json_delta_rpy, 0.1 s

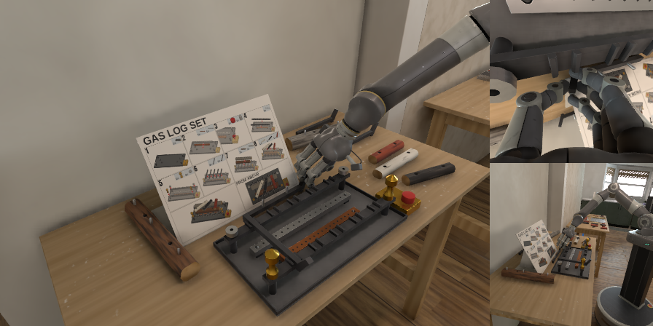R 559 -448 54, 52 -8 -85, 70 61 37, 9, tips 0 -14 176, 30 5 176, 0 18 179, -30 4 175. Base. Camera 651 401 644, 10 -84 -54, -100 -8 -6

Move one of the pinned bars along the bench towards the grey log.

{"arm": {"position": {"x": -8.6, "y": -8.8, "z": -0.3}, "rotation": {"roll": 0.0, "pitch": 0.0, "yaw": 0.3}, "grip": 0.00}}
